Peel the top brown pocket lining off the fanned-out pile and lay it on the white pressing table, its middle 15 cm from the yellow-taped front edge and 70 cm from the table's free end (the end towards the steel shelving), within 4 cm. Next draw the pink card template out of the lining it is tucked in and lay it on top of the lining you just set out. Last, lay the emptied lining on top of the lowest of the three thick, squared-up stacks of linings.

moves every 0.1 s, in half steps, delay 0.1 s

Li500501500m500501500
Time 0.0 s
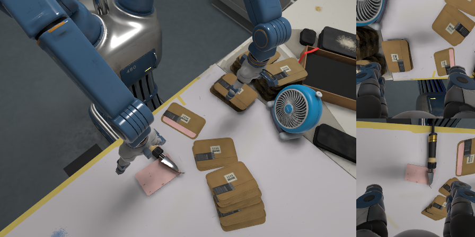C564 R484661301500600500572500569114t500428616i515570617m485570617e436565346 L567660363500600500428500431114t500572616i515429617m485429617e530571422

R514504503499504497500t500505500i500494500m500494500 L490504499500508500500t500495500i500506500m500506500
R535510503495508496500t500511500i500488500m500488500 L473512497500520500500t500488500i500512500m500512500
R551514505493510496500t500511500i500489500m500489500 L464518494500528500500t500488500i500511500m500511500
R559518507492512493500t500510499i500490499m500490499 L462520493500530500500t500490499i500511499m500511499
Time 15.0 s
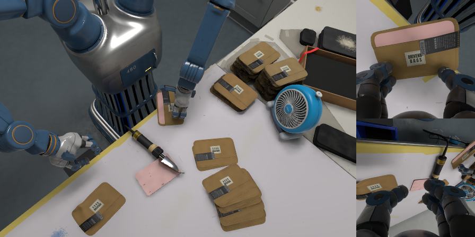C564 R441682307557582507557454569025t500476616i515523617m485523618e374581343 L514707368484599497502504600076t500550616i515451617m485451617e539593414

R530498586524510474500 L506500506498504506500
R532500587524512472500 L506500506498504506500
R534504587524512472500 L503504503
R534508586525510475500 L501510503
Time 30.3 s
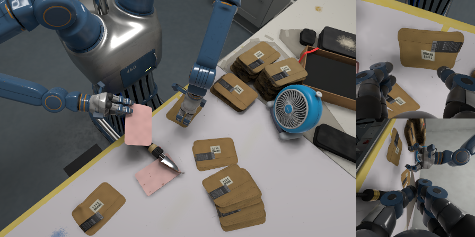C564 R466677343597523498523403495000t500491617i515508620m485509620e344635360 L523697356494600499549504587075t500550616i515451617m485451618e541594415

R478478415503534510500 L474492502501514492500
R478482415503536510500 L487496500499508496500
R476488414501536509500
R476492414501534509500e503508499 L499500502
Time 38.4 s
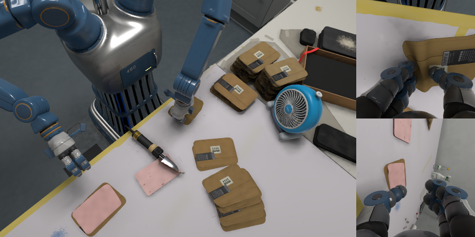C564 R437680295560547435532412465030t500473616i515525617m484526617e340634368 L517710356499600499559501581018t500534616i515492619m485494619e536600407

Lt500499500i500499501m500498501
Lt500497499i500501500m500499500
Lt500494498i500503499m500502499
Lt500494498i500503498
Li500503499m500502499
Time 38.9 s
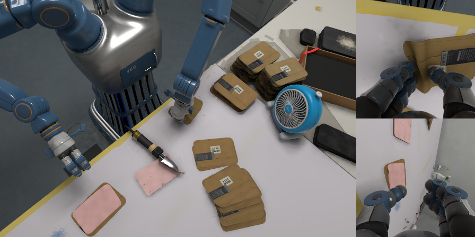C564 R437680295560547435532412465030t500473616i515525617m484526617e340634368 L517710356500600499559501581014t500530615i515494618m485495618e536600407

L501506503m500502499
Lt500498500
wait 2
Li500500501
Lt500499500
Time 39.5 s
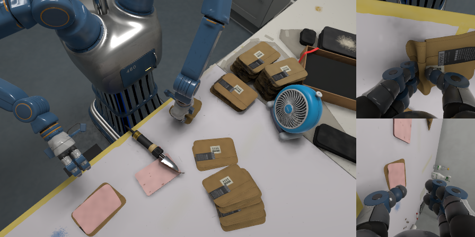C564 R437680295560547435532412465030t500473616i515525617m484526617e340634368 L517710356500600499559501581007t500527614i515497617m485497617e536600407

Lm500501500
Li501500500
Lt500495499i500503498m500504497
hold
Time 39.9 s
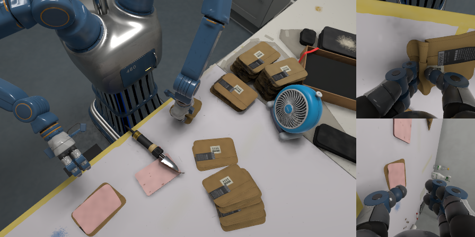C564 R437680295560547435532412465030t500473616i515525617m484526617e340634368 L518710356500600499559501581006t500527614i515498617m485497617e536600407

hold
Lt500497500
hold
hold
hold
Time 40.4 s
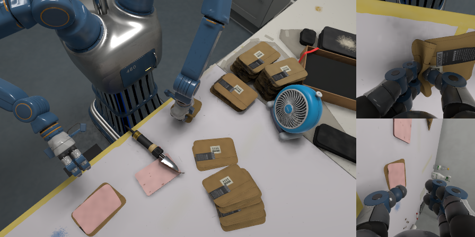C564 R437680295560547435532412465030t500473616i515525617m484526617e340634368 L518710356500600500559500581000t500523614i515499616m485502614e536600407

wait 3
L499502502
L499488502
L500470500
L500450500
L497436501
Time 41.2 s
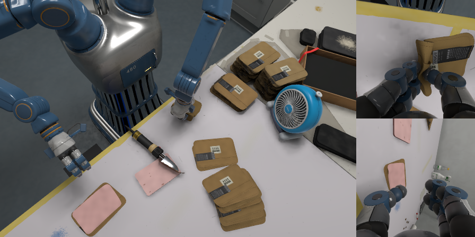C564 R437680295560547435532412465030t500473616i515525617m484526617e340634368 L518706356500600500559500581000t500523614i515499616m485502614e536598408

L498422499
L500414500
L500412500e501454534
L500416500
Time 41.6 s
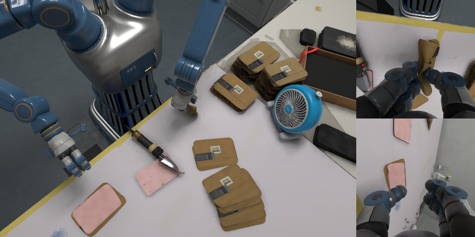C564 R437680295560547435532412465030t500473616i515525617m484526617e340634368 L517688356500600499559501581000t500523614i515499616m485502614e536587414

L499430502
L500444500
L500468500
L500490500
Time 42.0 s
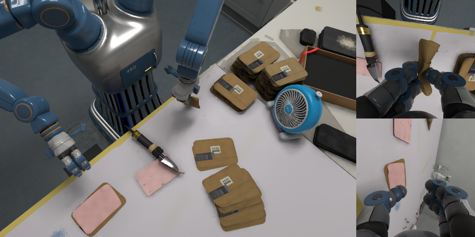C564 R437680295560547435532412465030t500473616i515525617m484526617e340634368 L518674356500600499559501581000t500523614i515499616m485502615e535579420

hold
L500500500
hold
hold
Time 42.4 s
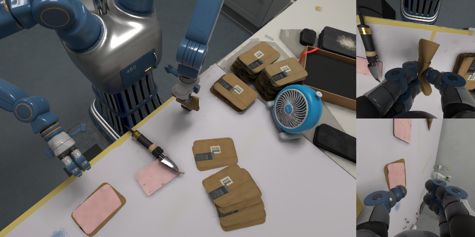C564 R437680295560547435532412465030t500473616i515525617m484526617e340634368 L518674356500600499559501581000t500523614i515499616m485501615e535578420

hold
hold
hold
hold
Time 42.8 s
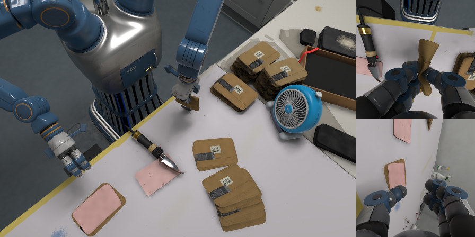C564 R437680295560547435532412465030t500473616i515525617m484526617e340634368 L518674356500600499559501581000t500523614i515499616m485501615e535578420

hold
hold
hold
L514488520500484500500
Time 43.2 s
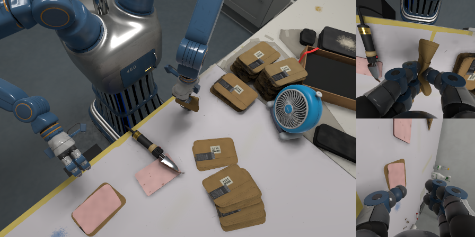C564 R437680295560547435532412465030t500473616i515525617m484526617e340634368 L518674356500600499559501581000t500523614i515499616m485501615e535578420

L529478539500470500500
L534478550500464500500
L533482551500462500500
L531484551500464500500
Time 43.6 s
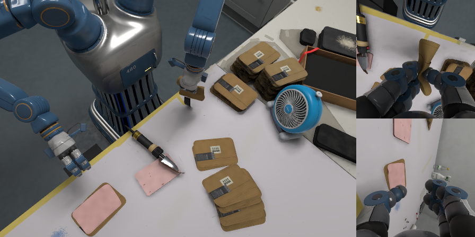C564 R437680295560547435532412465030t500473616i515525617m484526617e340634368 L523670365500600499539501592000t500523614i515499616m485501615e535573427

L531488551500464500500
L531490551500464500500
L533490553502464501500e504482546
L531492553502464501500
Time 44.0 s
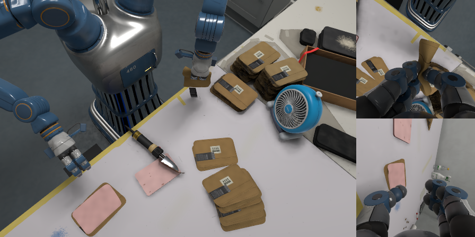C564 R437680295560547435532412465030t500473616i515525617m484526617e340634368 L530667376500600499513501599000t500523614i515500616m485501615e535567437

L531494551500464500500
L533494551500464500500
L533496553502462501500
L533498551500462500500
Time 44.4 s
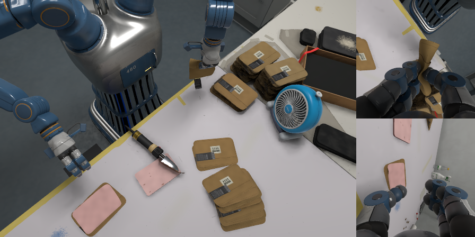C564 R437680295560547435532412465030t500473616i515525617m484526617e340634368 L538666388500600499484501599000t500523614i515500616m485501615e534563447

L535500552500464500500
L536502550502464501500
L538504549502464501500
L542508544500464500500
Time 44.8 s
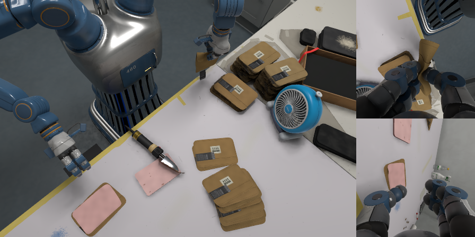C564 R437680295560547435532412465030t500473616i515525617m484526617e340634368 L545666399500600500457500590000t500523614i515500616m485501615e533560454

L542514538501464498500
L545520522501464498500
L548528502500466500500
L544546481500480500500
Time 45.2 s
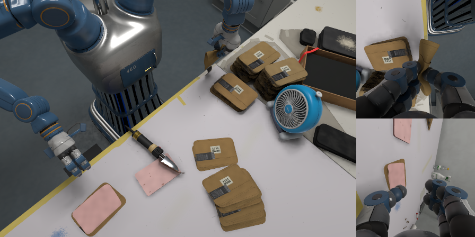C564 R437680295560547435532412465030t500473616i515525617m484526617e340634368 L555670406500600500434500575000t500523614i515500615m485501615e534560457

L541560467
L544560456
L550556447e542566457
L555546443
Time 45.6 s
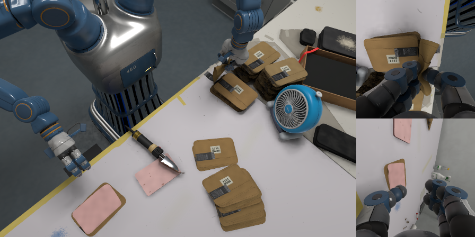C564 R437680295560547435532412465030t500473616i515525617m484526617e340634368 L566682398500600500429500571000t500523614i515500615m485501615e543571449

L558538441
L558530441
L552528446
L530530468
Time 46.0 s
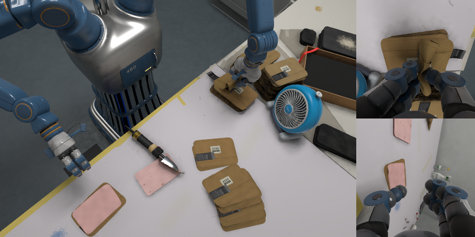C564 R437680295560547435532412465030t500473616i515525617m484526617e340634368 L578691385500600500429500571000t500523614i515500615m485501615e550586439

L504534495
L484532516
L475528525
L483514518
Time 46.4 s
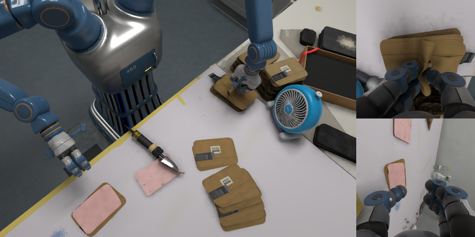C564 R437680295560547435532412465030t500473616i515525617m484526617e340634368 L579698385500600500430500571000t500523614i515500615m485501615e551593436

hold
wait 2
Lt500500499i500498502m500497502
Lt500506501i500485505m500484506
Lt500512501i500471503m500469504
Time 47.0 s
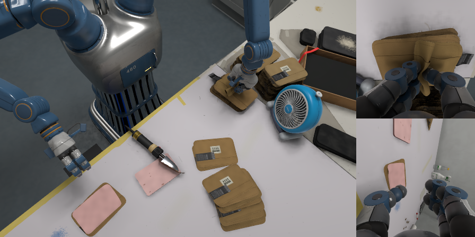C564 R437680295560547435532412465030t500473616i515525617m484526617e340634368 L577699386500600500430500571000t500523614i515499616m485501615e551592436

Lt500513502i500470501m500468502
hold
Lm500485499
Li500490499m500490499
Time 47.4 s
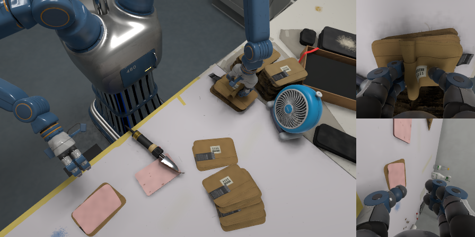C564 R437680295560547435532412465030t500473616i515525617m484526617e340634368 L577699386500600500430500571038t500535616i515474619m485474619e551592436

Lm500494499
hold
hold
hold
